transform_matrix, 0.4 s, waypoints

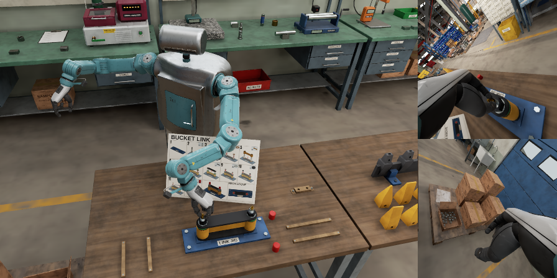R 521 -423 272, 0 0 -100, 99 -14 0, 26, tips 15 19 124, 15 75 125, 6 44 74. L 584 449 160, 0 0 -100, 21 -98 0, 1, tips 15 -35 124, 16 -58 125, 6 -44 73. Base. Camera 1197 863 1118, -66 -42 -62, -55 84 2
right matrix: 0.144 0.990 -0.001 0.521 0.990 -0.144 0.001 -0.423 0.000 -0.001 -1.000 0.272; gripper: 0.026; thumb: 0.015 0.019 0.124; index: 0.015 0.075 0.125; middle: 0.006 0.044 0.074
left matrix: 0.978 0.209 0.001 0.584 0.209 -0.978 -0.001 0.449 0.000 0.001 -1.000 0.160; gripper: 0.001; thumb: 0.015 -0.035 0.124; index: 0.016 -0.058 0.125; middle: 0.006 -0.044 0.073
base: 0.000 0.000 0.000

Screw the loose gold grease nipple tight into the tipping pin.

right matrix: 0.144 0.990 0.000 0.521 0.990 -0.144 0.001 -0.423 0.001 0.000 -1.000 0.272
left matrix: 0.864 -0.503 0.002 0.585 -0.503 -0.864 0.000 0.449 0.002 0.000 -1.000 0.159; gripper: 0.000; thumb: 0.016 -0.048 0.120; index: 0.018 -0.046 0.120; middle: 0.006 -0.044 0.069
